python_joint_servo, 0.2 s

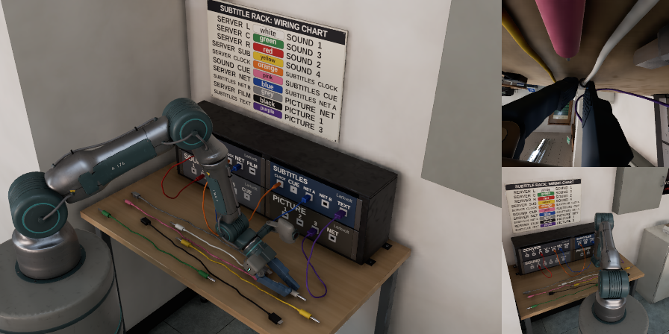R joints 38 65 103 66 -52 -2, 405 -516 19, -10 -84 -53, 96 -22 16, 13. Torso joints 232. Base. Camera -738 -980 1170, 76 40 -52, 46 -89 -1
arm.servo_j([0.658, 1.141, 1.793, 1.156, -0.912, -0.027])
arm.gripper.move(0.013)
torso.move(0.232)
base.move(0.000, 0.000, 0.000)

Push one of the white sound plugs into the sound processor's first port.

arm.servo_j([0.659, 1.122, 1.804, 1.157, -0.904, -0.034])
arm.gripper.move(0.009)
